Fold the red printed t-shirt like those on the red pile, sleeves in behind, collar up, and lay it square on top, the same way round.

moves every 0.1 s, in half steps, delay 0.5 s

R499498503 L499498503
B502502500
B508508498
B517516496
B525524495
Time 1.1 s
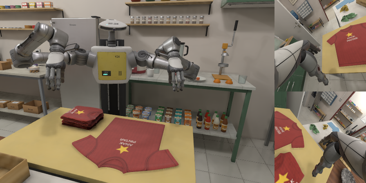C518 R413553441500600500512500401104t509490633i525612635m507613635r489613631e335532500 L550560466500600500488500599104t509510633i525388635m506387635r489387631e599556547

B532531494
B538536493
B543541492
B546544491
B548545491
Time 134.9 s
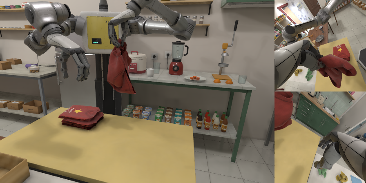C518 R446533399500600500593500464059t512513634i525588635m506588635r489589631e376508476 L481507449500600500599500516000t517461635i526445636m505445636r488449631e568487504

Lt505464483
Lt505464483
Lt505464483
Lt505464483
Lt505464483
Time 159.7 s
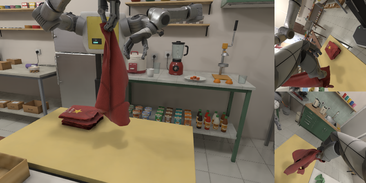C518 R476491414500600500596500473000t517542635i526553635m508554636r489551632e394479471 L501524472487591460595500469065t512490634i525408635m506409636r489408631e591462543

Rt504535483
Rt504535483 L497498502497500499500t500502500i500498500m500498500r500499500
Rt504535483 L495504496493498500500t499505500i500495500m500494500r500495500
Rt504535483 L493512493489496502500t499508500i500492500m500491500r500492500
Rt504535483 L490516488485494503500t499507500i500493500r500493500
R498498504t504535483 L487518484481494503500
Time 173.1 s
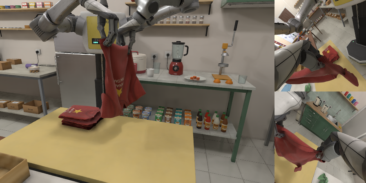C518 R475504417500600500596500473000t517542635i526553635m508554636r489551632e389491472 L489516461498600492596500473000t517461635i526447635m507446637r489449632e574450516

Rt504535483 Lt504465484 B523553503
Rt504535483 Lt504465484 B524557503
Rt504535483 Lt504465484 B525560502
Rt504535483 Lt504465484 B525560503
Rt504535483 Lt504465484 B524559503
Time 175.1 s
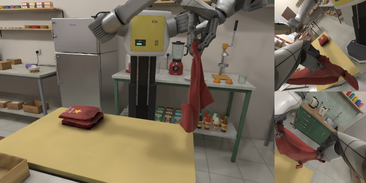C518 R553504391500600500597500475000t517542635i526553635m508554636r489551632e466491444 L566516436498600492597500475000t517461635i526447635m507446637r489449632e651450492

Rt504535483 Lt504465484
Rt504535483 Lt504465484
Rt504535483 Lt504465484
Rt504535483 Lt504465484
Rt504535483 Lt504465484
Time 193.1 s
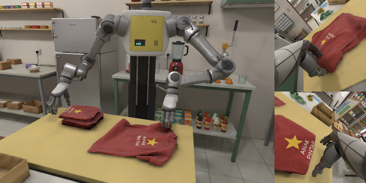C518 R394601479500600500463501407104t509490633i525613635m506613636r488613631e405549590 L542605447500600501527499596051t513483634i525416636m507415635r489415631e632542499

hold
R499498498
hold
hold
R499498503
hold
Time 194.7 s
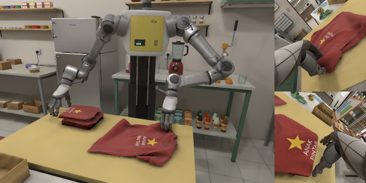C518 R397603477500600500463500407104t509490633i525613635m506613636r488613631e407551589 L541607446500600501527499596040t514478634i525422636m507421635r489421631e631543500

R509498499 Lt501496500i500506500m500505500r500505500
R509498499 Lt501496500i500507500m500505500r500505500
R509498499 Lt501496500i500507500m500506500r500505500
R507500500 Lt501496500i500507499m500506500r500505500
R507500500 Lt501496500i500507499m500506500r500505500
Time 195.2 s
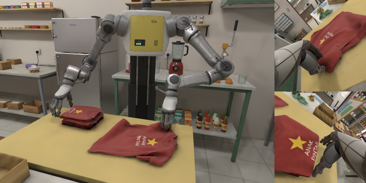C518 R399603476500600500463500407104t509490633i525613635m506613636r488613631e409552588 L541608446500600501527499596025t515472634i525432636m506429636r489429631e631544500

R507498500 Lt501495500i500507499m500506499r500505500
R506498498 Lt501495500m500506499r500505500
R504498500 Lt501495500i500505499m500506500r500505500
R503498501 Lt501494500m500505500r500505500
R503498501 Lt501492500m500506500r500505500
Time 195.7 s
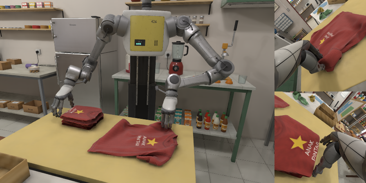C518 R401604476500600500463500407104t509490633i525613635m506613636r488613631e410554587 L541608446500600501527499596011t516466634i525442636m506437636r489437631e631544500

Lt501490497i498505498m500503498r500505500
Lt503476492i496512495m499508496
Lt505465485i494519492m499512494
Lt505462483i494521490m499513494
Lt505462483
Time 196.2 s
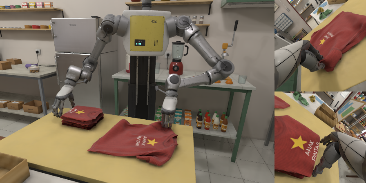C518 R402603475500600500463500407104t509490633i525613635m506613636r488613631e410554587 L541608446500600501527499596003t516464636i526446636m507444636r489444632e631544500

Lt505462483
Lt505462483
L500498500t505462483
Lt505462483
Lt505462483
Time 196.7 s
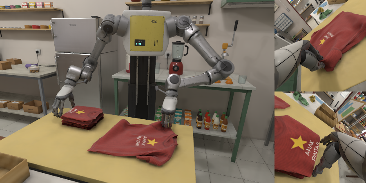C518 R402603475500600500463500407104t509490633i525613635m506613636r488613631e410554587 L541608446500600501527499596001t516463636i525447635m508445637r489449631e631544500

Lt505462483
Lt505462483
Lt505462483
Lt505462483
Rt500504501i500496501m500498500r500499500 Lt505462483
R492498505t501507501i500493501m500495500r500495500 Lt505462483
R482496509t502510501i500490501m500492500r500492500 Lt505462483
R481496507t502510500i500490500m500490500r500490500 Lt505462483
R486494504t502510500i500490500m500489500r500490500 Lt505462483
R491486501t502510500i500491500m500489500r500489500 Lt505462483
R497478499498498501500t502510500i500490500m500489500r500489500 Lt505462483
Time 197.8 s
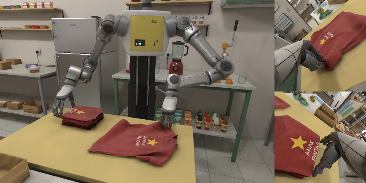C518 R402603475500600500463500407104t509490633i525612635m506613636r488613631e410554587 L541607446500600501527499596001t516463635i525447635m508445637r489449631e631544500

R501460494498496501500t501509500i500491500m500489500r500489500 Lt505462483
R503442491500496500500t500506500i500498500m500498500r500495500 Lt505462483
R505438485500494500500t500499500m500499500r500499500 Lt505462483
R507442481500494500500t500500499i500499500m500498500r500498500 Lt505462483
R512456478500494500500t500507499i500495499m500496499 Lt505462483
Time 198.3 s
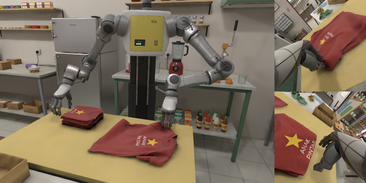C518 R398602476500600500463500407074t511506634i525595636m506598636r489598631e408552588 L541607446500600501527499596001t516463635i525447635m508445637r489449631e631544500

R517468475500492500500t501520497i499488498m500493498 Lt505462483
R527476468500492500500t500500501i500500499m500499500 Lt505462483
R540478462500490500500t499494501 Lt505462483
R552476455500490500500i501505501 Lt505462483
R563478450500490500500 Lt505462483
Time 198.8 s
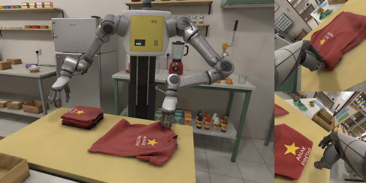C518 R399589473500600500467500406060t512513634i525590636m506590636r489589631e400548584 L541607446500600501527499596001t516463635i525447635m509445637r489449631e631544500

R570480446499492498500 Lt505462483
R576482441499492498500 Lt505462483
R583484440500490500500 Lt505462483
R587484439500490500500 Lt505462483
R587486439500490500500e525522398 Lt505462483
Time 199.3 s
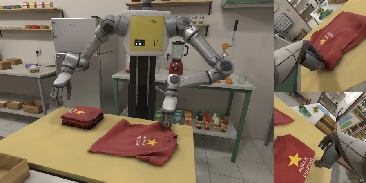C518 R407582463500600500475500403054t513516634i525587635m506586635r489587631e396550572 L541607446500600500527499596001t516463635i525447635m509445637r489449631e631544500

R589488438499490498500e531518400 Lt505462483
R587490439499490498500 Lt505462483
R585490443500490500500 Lt505462483
R581492445500492500500 Lt505462483
R578496447499492498500 Lt505462483
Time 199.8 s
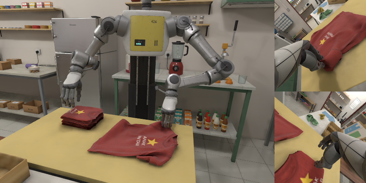C518 R428578447500600500483500401055t513515634i525586635m506586635r489587631e399558548 L541607446500600501527499596001t516463635i525447635m508445637r489449631e631544500

R579500449499492498500 Lt505462483
R584502449499492498500 Lt505462483
R587504447499492498500 Lt505462483
R591508446499492498500 Lt505462483
R594510447497492499500 Lt505462483
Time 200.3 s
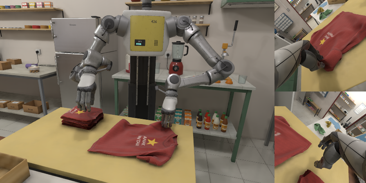C518 R451576430499600500492500400055t513515634i525586635m506586635r489587631e410562522 L541607446500600501527499596001t516463635i525447635m508445637r489449631e631544500

R596512446497492499500 Lt505462483
R594514447499492498500e562486441 Lt505462483
R591518449499492498500 Lt505462483
R587518451497492499500 Lt505462483
R584520453497492499500 Lt505462483
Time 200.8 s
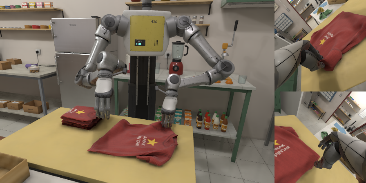C518 R474578415500600501499501400055t513515634i525586635m506586635r489587631e425563504 L541607446500600501527499596001t516463635i525447635m509445637r489449631e631544500

R576520459499492498500 Lt505462483
R569520463499492498500 Lt505462483
R559520469497492499500e529476464 Lt505462483
R548522474497492499500e512472464 Lt505462483
R532524479499494498500e512478474 L498500501t505462483
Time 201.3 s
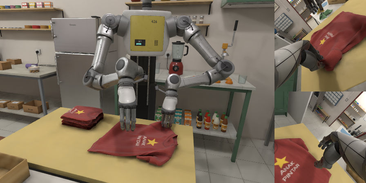C518 R499582400500600501507501400055t513515634i525586635m506586635r489587631e443560488 L541607446500600501527499596001t516463635i525447635m509445637r489449631e631544500

R525524484e510482479 Lt505462483
R521526489e504482481 Lt505462483
R517528489e507486486 Lt505462483
R513530491 Lt505462483
R508530495 Lt505462483
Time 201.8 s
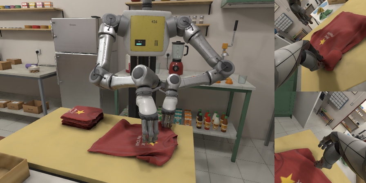C518 R517588390499600500514501401055t513515634i525586635m506586635r489587631e454554478 L541607446500600501527499596001t516462635i525447635m509445637r489449631e631544500

R502520499 Lt505462483
Lt505462483
Lt505462483
Lt505462483
Lt505462483
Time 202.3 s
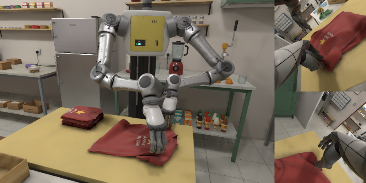C518 R523596386499600501515501401055t513515634i525586635m506586635r489587631e457550474 L541608446500600501527499596001t516462635i525447635m509445637r489449631e631544500

Lt505462483
Lt505462483
Lt505462483
Lt505462483
Lt505462483
Lt505462483
Lt505462483
Lt505462483
Lt505462483
Lt505462483
Lt505462483
Lt505462483
Lt505462483
Lt505463483
Lt505463483
Lt505463483
Lt505463483
Lt505463483
Lt505463483
Lt505463483
Lt505463483
Lt505463483
Lt505463483
Lt505463483
R497500499t501504500i500497500m500497500r500497500 Lt505463483
R498508497499504498500t501506500i500495500m500495500r500495500 Lt505463483
R496514493499510498500t501506500i500495500m500495500r500495500 Lt505463483
R497518492500512500500t500502500i500499500m500499500r500496500 Lt505463483
R497520492498512501500t501511498i499494499m500497499 Lt505463483
R497522495498512501500t500501500i500498500m500498500 Lt505463483
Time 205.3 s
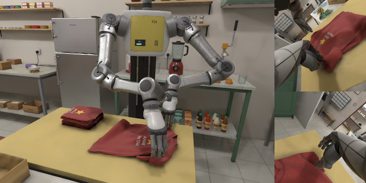C518 R524599385500600500515500401055t513515634i525586635m506586635r489587631e458550474 L541608446500600501527499596000t516462635i525447636m509445637r489449631e631544500

R496524498500510500500t500507499i499495500m500497500r500499500 Lt505463483
R497524499500508500500t499496501i500501501m500500501 Lt505463483
R498522501500506500500i500501500 Lt505463483
R499520503500504500500 Lt505463483
R498518501499504498500 Lt505463483
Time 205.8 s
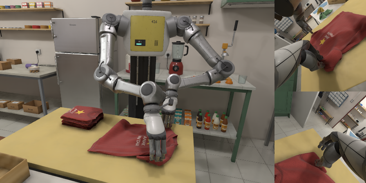C518 R523603383500600500507500400043t514522634i525581635m506582635r489581631e462551475 L541608446500600501527499596000t516462635i525447636m509445637r489449631e631544500

R497516502497504499500 Lt505463483
R497510502 Lt505463483
Lt505463483
Lt505463483
Rt500499500 Lt505463483
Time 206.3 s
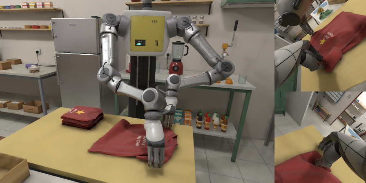C518 R523610382500600501500501400041t514523634i525579635m506580636r489580631e466551476 L541608446500600501527499596000t516462635i525447636m509445637r489449631e631544500

Lt505463483
Rt500501500m500498499r500499500 Lt505463483
Rt501504500i500496500m500495499r500496500 Lt505463483
R499502503t501505500i500495500m500494500r500495500 Lt505463483
Ri500495500r500495500 Lt505463483
Rt501505500i500495500m500495500r500495500 Lt505463483
Ri500495500m500495500r500495500 Lt505463483
Rt501505500i500495500m500495500r500495500 Lt505463483
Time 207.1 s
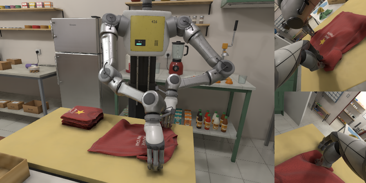C518 R523612382500600500499500400041t514522634i525579635m506580636r489580631e467552476 L541608446500600501527499596000t516462635i525447636m509445637r489449631e631544500

Rt501505500i500495500m500495500r500495500 Lt505463483
R497502502500500500500t501505500i500495500m500495500r500495500 Lt505463483
Rt501506500i500495500m500495500r500495500 Lt505463483
Rt501506500i500495500m500495500r500495500 Lt505463483
Rt501506500i500495500m500495500r500495500 Lt505463483
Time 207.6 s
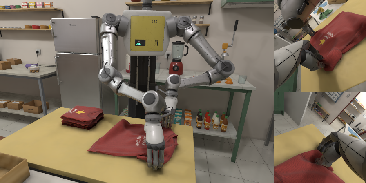C518 R523612382500600500499500400029t515526634i525572635m506571635r489572631e467552476 L541608446500600500527500596000t516462635i525446636m509445637r489449631e631544500

Rt501507500i500495500m500495500r500495500 Lt505463483
Rt501507500i500494500m500495500r500495500 Lt505463483
Rt501507500i500494500m500494500r500494500 Lt505463483
Rt501508499i500494499m500494499r500494500 Lt505463483
Rt501504499i500493499m500494499r500494500 Lt505463483
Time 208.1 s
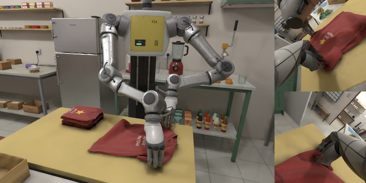C518 R523612382500600500499500400017t515531635i525564636m506564636r489564631e467551476 L541608446500600500527500596000t516462635i525446636m509445637r489449631e631544500

Rt501508498i499497499m500498499r500495500 Lt505463483
Rt502520494i498491497m500496498 Lt505463483
Rt504532487i496486493m500493495 Lt505463483
Rt505536484i496483492m500491495 Lt505463483
Rt504535484m499490495 Lt505463483
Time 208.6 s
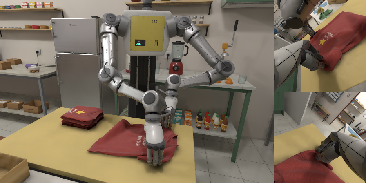C518 R523612382500600500499500400003t516536636i525557636m506556636r489556632e467551476 L541608446500600500527500596000t516462635i525446636m509445637r489449631e631544500

Rt504535484i496482491 Lt505463483
Rt504535484i497481491 Lt505463483
Rt504535484 Lt505463483
Rt504534484 Lt505463483
Rt504534484 Lt505463483
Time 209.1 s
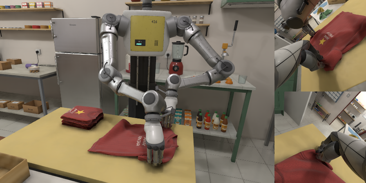C518 R523612382500600500499500400000t517540635i524554635m507555635r489551632e467552476 L541608446500600500527499596000t516462635i525446636m509445637r489449631e631544500

Rt504534484 Lt505463483
Rt504534484 Lt505463483
Rt504534484 Lt505463483
Rt504534484 Lt505463483
Rt504534484 Lt505463483
R497498499500502500500t504534484 L500496504t505463483
R499492498497502499500t504534484 L503492505t505463483
R499486498496502500500t504534484 L505488508t505463483
R500478500496502500500t504534484 L510484512t505463483e513486499
R503474501496504500500t504534484 L513480513t505464484
R503476501496504500500t504534484 L514480515t504465483
R505480497494504499500t504534484 L515484512t504465484
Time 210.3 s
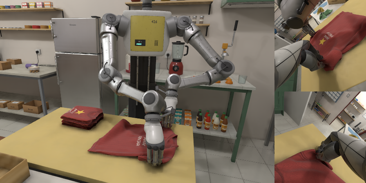C518 R523612382500600500498500400000t517541635i525555636m506554635r489551632e467551476 L541607446500600500527500596000t516462635i525446636m509444637r489449631e631544500

R504484495494504499500t504534484 L518488510t504466484
R505490492494504502500t504534484 L520492509t504466484
R506496494496504500500t504534484 L519496507t504466484
R507498493496504500500t504534484 L518498503t504466484
R507498493496504500500t504534484 L518498503t504466484
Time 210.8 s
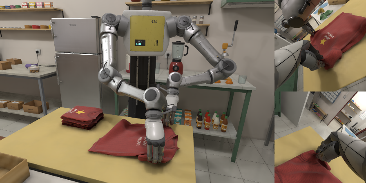C518 R523607381500600496495496400000t517541635i525555636m506554635r489551632e467551476 L543605448500600500527500596000t517459635i526444636m509442638r489449631e634542501

R509498492496504500500t504534484 L518500505t504466484
R509498492496504500500t504534484 L520500506t504466484
R512496492496504500500t504534484 L520500506t504466484
R512498492496502500500t504534484 L519500504t504466484
R510498494496502500500t504534484 L518502503t504466484e514486503
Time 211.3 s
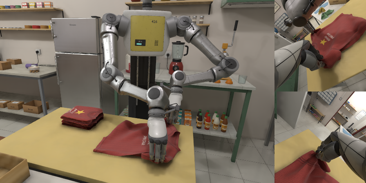C518 R526605379499600492492492401000t517541635i525555636m506554635r489551632e470550475 L549603450500600500527500596000t517459635i526444636m509442638r489449631e638539503

R510498494497502499500t504534484 L517502504t504466484
R510496494497502499500t504534484 L515502505t504466484
R508496495497502499500t504534484 L513502506t504466484
R503498498497502499500t504534484 L508500505t504466484
Rt504534484 Lt504466484
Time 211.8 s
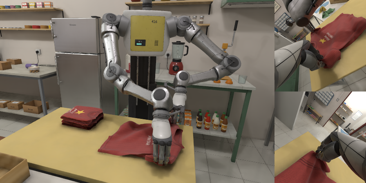C518 R529605376498599488488488401000t517541635i525555636m506554635r489551632e475548474 L554604450500600500527500596000t517459635i526444636m509442638r489449631e643537506

Rt504534484 Lt504466484
Rt504534484 Lt504466484
Rt504534484 Lt504466484
R498496501t504534484 Lt504466484
Rt504534484 Lt504466484
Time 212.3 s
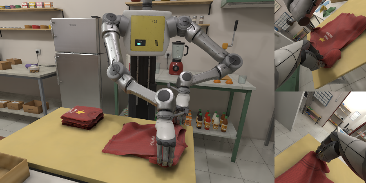C518 R532605374498599486487486402000t517541635i525555636m506554635r489551632e479546473 L558604451500600500527500596000t517459635i526444636m509442638r489449631e645535508

R497498499t504534484 L498502504t504466484
R496504498t504534484 L497506502t504466484
R496508498t504534484 L496510500t504466484
R496510498t504534484 L496514500t504466484
R496512498t504534484 L496516500t504466484
R498512497t504534484e510486489 L497516499t504466484
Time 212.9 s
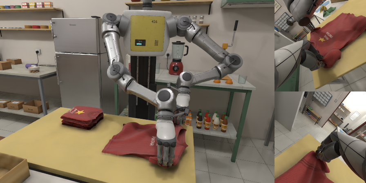C518 R532605374498599486486486402000t517541635i525555636m506554635r489551632e479546474 L558604451500600500527500596000t517459635i526444636m509442638r489449631e645535508

R496512498t504534484e507484488 L496514500t504466484
R495510496t504534484e508486490 L496512500t504466484
R496506498t504534484e509490492 L496510500t504466484
Rt504534484 Lt504466484
Rt504534484 Lt504466484
